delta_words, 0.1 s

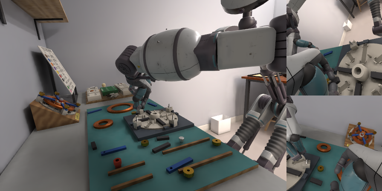R -32 223 871, 4 94 -34, -96 -6 -28, 11, tips 24 36 133, 26 80 135, 9 54 92. L -38 236 703, -25 96 11, -40 0 -92, 1, tips 24 -43 133, 27 -72 135, 9 -56 79. Base. Camera 313, -2 25 97, 100 9 0

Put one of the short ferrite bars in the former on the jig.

R right 0 open 1t500499500i500500500m499501499 L left 1 down 26 near 2 cw 1 tipleft 1 close 1t501494497i501507497m500501501 B500500500
